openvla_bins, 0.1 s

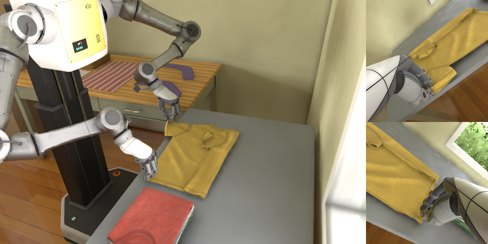R -125 178 994, 6 85 53, 90 18 -39, 0, tips 18 48 132, 25 59 135, 7 58 134, -11 55 131. L -61 -16 1257, 5 85 53, -90 -19 39, 0, tips 18 -45 132, 25 -59 135, 6 -59 134, -11 -56 132. Base. Camera 700, -5 -85 -53

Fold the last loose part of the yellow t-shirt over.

129 126 126 128 127 130 0 128 128 128 128 128 128 128 128 128 128 132 128 130 123 124 129 127 130 0 128 128 128 128 128 128 128 128 128 128 128 128 128 128 128
